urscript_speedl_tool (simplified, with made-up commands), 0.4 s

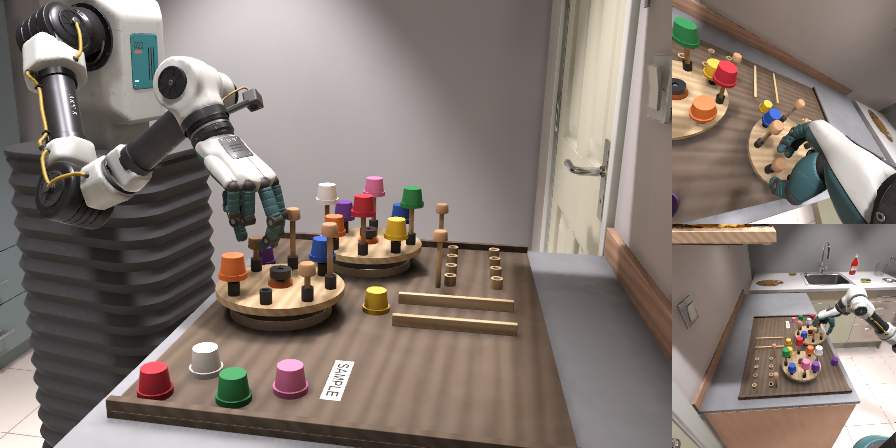R -109 254 871, 2 100 2, 75 0 -66, 36, tips 15 21 124, 24 73 126, 7 73 125, -10 41 62, -22 39 56. Base. Camera 350, 0 26 96, 100 0 0

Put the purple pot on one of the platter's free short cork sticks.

speedl(in_tool([0.050, -0.041, -0.120, 0.02, -0.01, 0.00]), a=5)
rq_move(151)
set_thumb([0.000, 0.000, 0.000])
set_index([0.000, 0.000, 0.000])
set_middle([0.000, 0.000, 0.000])
set_ring([0.000, 0.000, 0.004])
set_little([-0.001, -0.001, 0.004])
set_base([0.000, 0.000, 0.000])
